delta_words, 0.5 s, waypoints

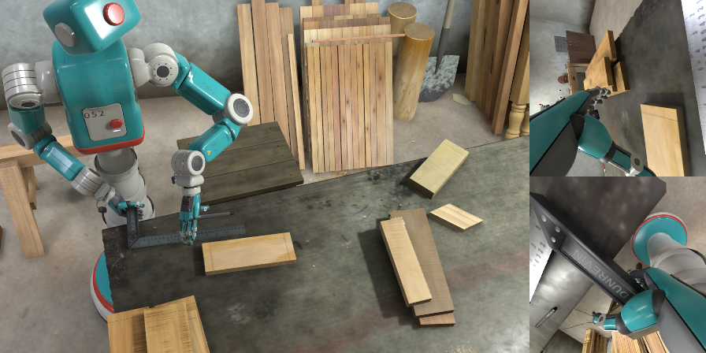R -272 1207 847, 98 21 -1, -21 98 0, 42, tips 10 5 82, 14 57 83, 3 57 83, -8 57 81, -18 58 72. L -102 1098 730, 45 88 -11, 40 -9 91, 63, tips 10 22 72, 14 -84 73, 3 -85 73, -8 -85 71, -20 -81 57. Camera 1213, 4 78 63, 100 -5 0

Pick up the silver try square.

R right 2 away 1 open 1t500499500i500500500m500500500r500500500 L left 3 up 2 cw 1 tipleft 1t500501499i499500499m500500500r500500501l501500500
